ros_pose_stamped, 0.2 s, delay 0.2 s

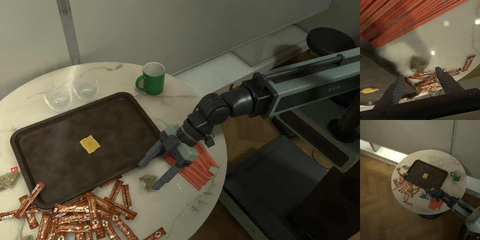R 194 705 44, 8 70 -71, -99 12 0, 72. Camera -171 959 794, 48 -45 -75, -61 -79 8
pose: {position: {x: 0.1942, y: 0.7046, z: 0.0445}, orientation: {x: -0.612, y: 0.693, z: 0.253, w: 0.284}}
gripper: {position: 0.0721}

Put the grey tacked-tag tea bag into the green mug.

pose: {position: {x: 0.1946, y: 0.7061, z: 0.0219}, orientation: {x: -0.627, y: 0.711, z: 0.213, w: 0.237}}
gripper: {position: 0.0322}
